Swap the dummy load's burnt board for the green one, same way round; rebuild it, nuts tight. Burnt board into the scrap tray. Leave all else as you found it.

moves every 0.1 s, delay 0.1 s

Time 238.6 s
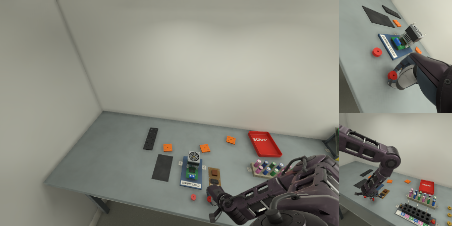C542 R548686308500600500474500597011t513523605i513556605m505536562r492533555l482532550e593588289

Rl501500498
Rm500500497r500500498l501501498
Rr500500498
Rm500500497r500500498l500500498
R499495500
R499485500m500500497r500500498l500500498
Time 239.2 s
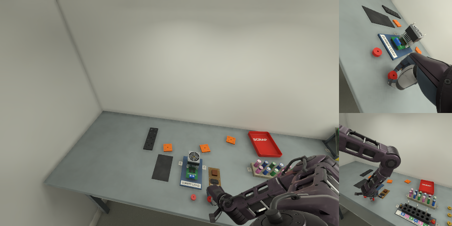C542 R548686308500600500474500597010t513523604i513555605m505537556r492533551l482533546e593588289

R498476509
R496471522
R493470533500499501500
R492470539
R492471541m500501500r500501499l500501499
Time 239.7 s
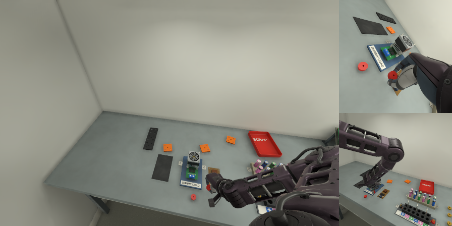C542 R546673319500600500473500596010t513523604i513555605m506537554r492533549l482533544e596579290

R492471541
R492471542
R493474543
R492480545e491494514
R492490544t500508498r500501499l500501500
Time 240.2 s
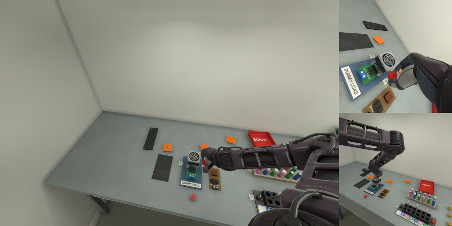C542 R542658342500600500473500596010t513523604i513555605m506537554r492534548l482534544e596572293

R492497539
R494503527
R496504515
R499504505
R500503500
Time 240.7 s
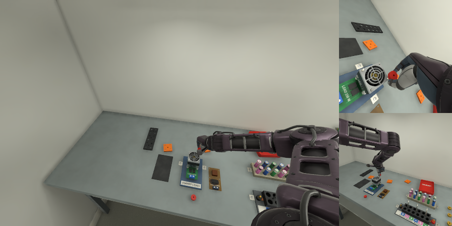C542 R540658357500600500473500596010t512524604i513555605m506537554r492535548l482535543e589574300

hold
hold
hold
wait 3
R500500498501500501500
hold
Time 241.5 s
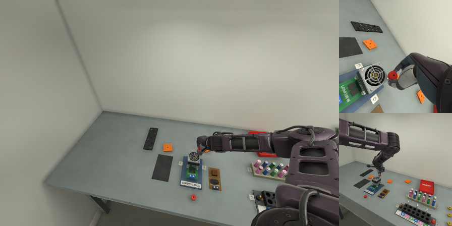C542 R540659357500600500473500596010t512524604i513555605m506537554r492535548l482535543e589574301

R499501499
hold
hold
hold
R499500499499500500500
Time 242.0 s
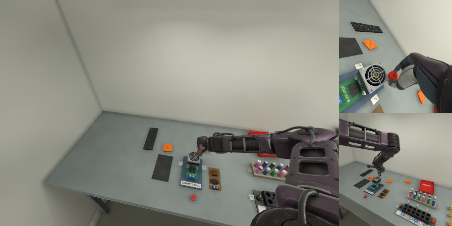C542 R540660357499600501473499596010t512524604i513555605m506537554r492535548l482535543e589575300

hold
R499501500
R499502500
hold
R499501499
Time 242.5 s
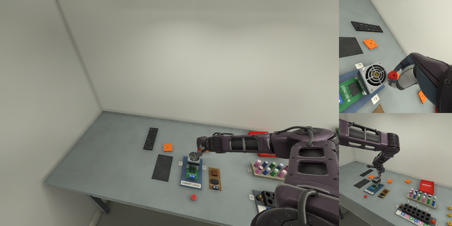C542 R540660357499600500473500596010t512524604i513555605m506537554r492535548l482535543e589575301

hold
hold
hold
R500501499500485500500
R500502498499469500500t501507498r499501500
R499501498500467500500i501493498
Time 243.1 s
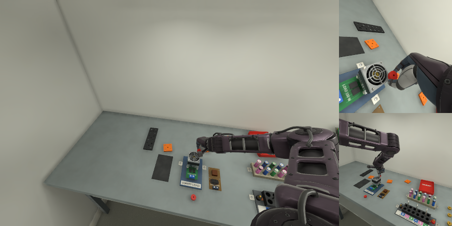C542 R540661357499600499465500594010t512524604i513555605m506537554r492535548l482535543e589575301

R499500499501475500500
R498500499501483500500t501506499r500500501
R499499499500486500500m500500501
R500499500500487500500e480481518
R501499500500487499500e488493510
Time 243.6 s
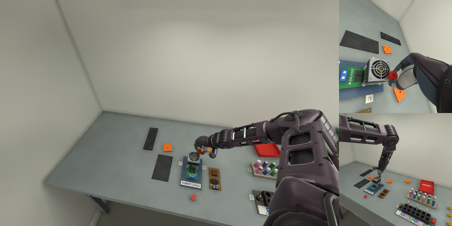C542 R539662357498600499429499570011t512523604i513555605m506537554r491536548l482535544e582565309

R500501497499486499500i501495499l501499501
R500501498500484500500
R498501499501472500500e489507506
R498501499501458499500e485516507
R499501499500452499500e481524507
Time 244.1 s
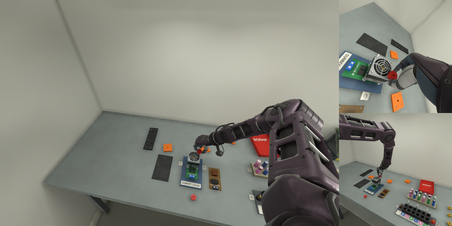C542 R540662357499600500410499543011t512523605i513555605m506537555r491536549l482534544e576564313

R499502498500451499500e477531506
R499502498500450499500e468535506
R500502498500453500500
R500501497500471500500
R499500497500492500500
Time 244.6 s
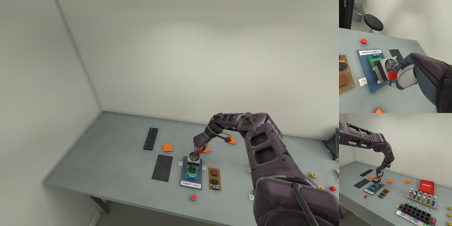C542 R540663357500600500410500457010t514524604i513556605m506537555r491536549l482534544e561580317

R500501497500520500500
R500500498500543500500
R500499498500554500500
R500499498500559500500
R499499499501561501500
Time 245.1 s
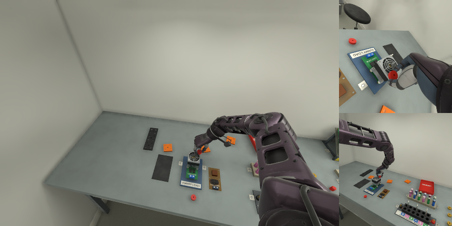C542 R540663357501600499400501496010t512524604i513556605m506537555r491536549l482534544e572574314

R499499499501561501500
R499499499500560501500e510487495
R499499499500560501500e506501495
R500500498499561499500t503507498e504514494
R500500498499561499500
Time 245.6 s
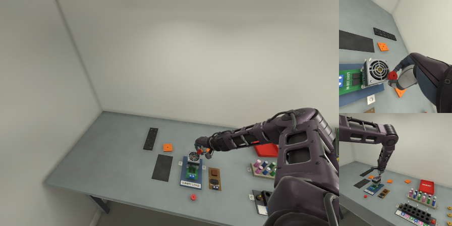C542 R540663357499600500452499587011t511523605i513554605m506537555r491536549l482534544e583567308

R500500498500560500500
R499500499500560500500e473515515
R499500499500559499500e465512519
R499500499499560499500e462509519
R499500498499560499500e456501521
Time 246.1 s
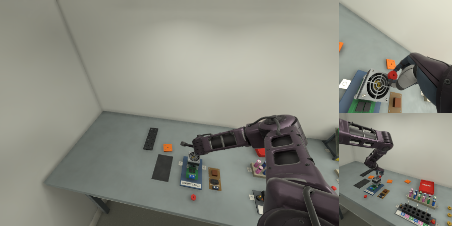C542 R540663356499600500557500582010t513523604i513555605m506537555r491536549l482534544e573575313

R499500498499559499500t501506499i500495499e451493522
R499500499500559499500t500502500i500498500e451491518
R499499499500556499500t500499500i500501500e456496512
R499499499500520500500t500498500i500503500
R500500499500474500500t501496500i500505500
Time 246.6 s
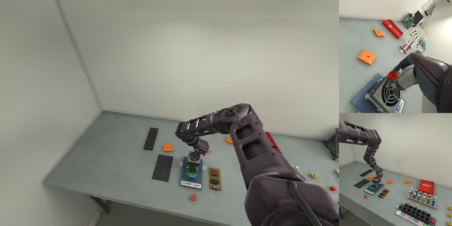C542 R540663356500600500599500488012t512522604i513555605m506537555r491536549l482534544e550574322

R501500498500447500500
R500499497500440501500i500502500e536492492
R498499497500440501500e549503483
R498499499500441501500m500499503r500500501l500500501e553510476
R500499501501440500500i500501500m500499505l500498502
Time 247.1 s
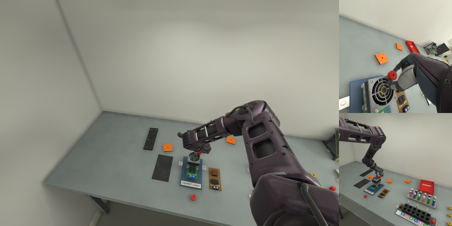C542 R540663356500600499577501563018t513518604i513560605m506537555r491536549l482534544e563570319

R500498500502440500500m500500505r500498503l501498503e543500474
R499499499501440501500m500500504r500498503l501498503
R500499500501440501500m500500503r500499502l500500501
R500499500501440500500r500500502l500500501e511488494
R499499500500440500500l500500501
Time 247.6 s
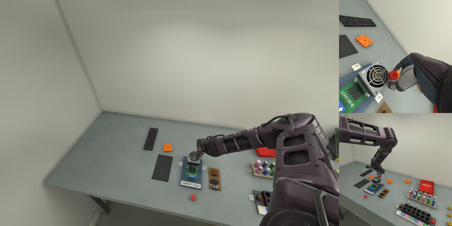C542 R540663357500600500479500598018t513518604i513561605m506537561r492534552l482532548e583570308

R499499500500440500500r500500502
R499498501500441501500m500500501r500500502l500500501e489511507
R500499500500441500500
R501500498499440499500t500504500i500497500r500500502l500501501
R499499498499441500500t500505500i500496500r500500501
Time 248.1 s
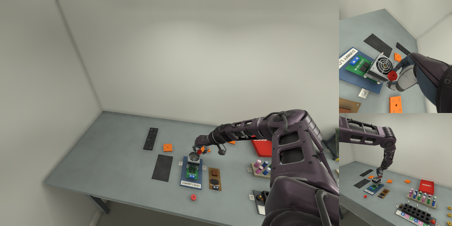C542 R540663357500600501403500524018t513518604i513561605m506536562r492534555l482532549e578570311

R498499498499442500500t500505500i500496500
R497499498500460500500t500505500i500501500
R498499497500483500500t500504500
Rt500502499i500497499
Rt500506498i500492498m500500498r500500498l501500499
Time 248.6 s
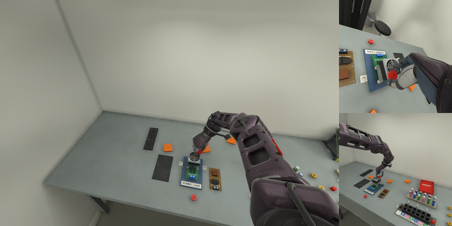C542 R540663356500600500415500448012t513523605i513559605m506536563r492534555l482533550e559581317

Rm500500497l501500498
Rt501504499i500495499r500500497
Rm500500497l500500498
Rt502505499m500500497r500500498l500500498
R499499498t501506499r500500498
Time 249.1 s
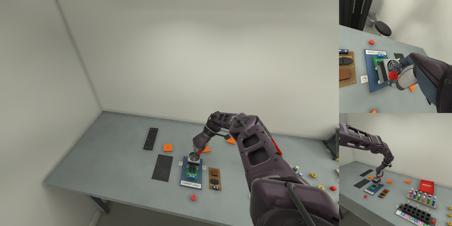C542 R540663356500600500415500448011t512523604i513556605m506537559r492534553l482533548e559581317

hold
Rm500500498r500501498l500501499
Rl500501499
R499499499500509500500m500501498
R499499499500530500500r500501499l500501499
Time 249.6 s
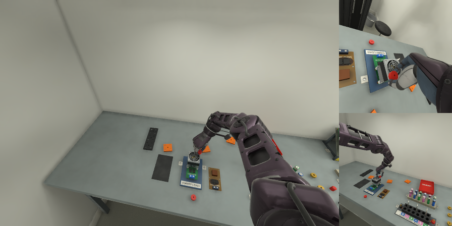C542 R540663356500600500414500449011t512523604i513556605m506537556r492535550l482534545e559581317

R499499499500548500500
R500498498500557501500
R499498499500560501500
R499499499500560500500
R498499499500560500500i501494499r500500499
